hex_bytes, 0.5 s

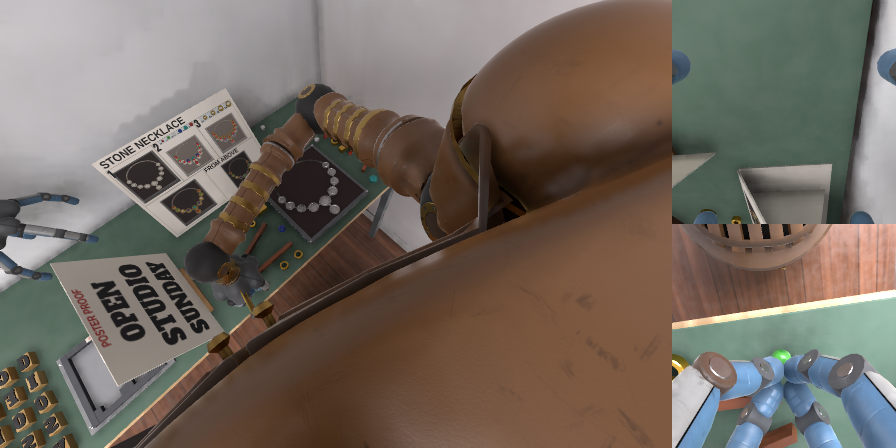R -249 765 129, 0 100 0, -99 0 16, 6, tips 0 -13 179, 14 -1 179, 0 12 179, -13 0 179. L -757 644 240, 15 98 14, -99 14 10, 190, tips 0 105 179, 105 0 179, 0 -105 179, -105 0 179. Base. Camera 811, 0 92 40, 100 0 0

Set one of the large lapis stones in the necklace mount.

8067FF6D9800800800DDB8007D380183F80280680683A8017C1800802800800800800800800070800800800800800800800800800800800800800800800
